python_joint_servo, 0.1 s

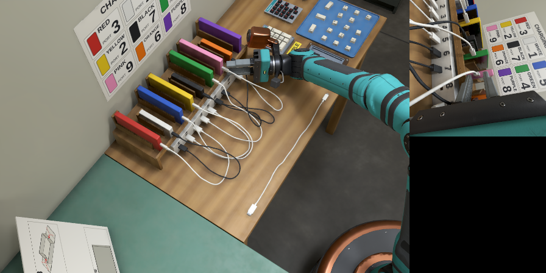R joints 34 16 110 105 71 -39, 810 -262 111, 85 53 0, 0 0 100, 25. Camera 380 472 1199, 30 -39 -87, -86 -51 -6
arm.servo_j([0.597, 0.272, 1.927, 1.825, 1.239, -0.672])
arm.gripper.move(0.025)

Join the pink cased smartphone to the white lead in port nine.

arm.servo_j([0.598, 0.272, 1.928, 1.826, 1.240, -0.672])
arm.gripper.move(0.026)
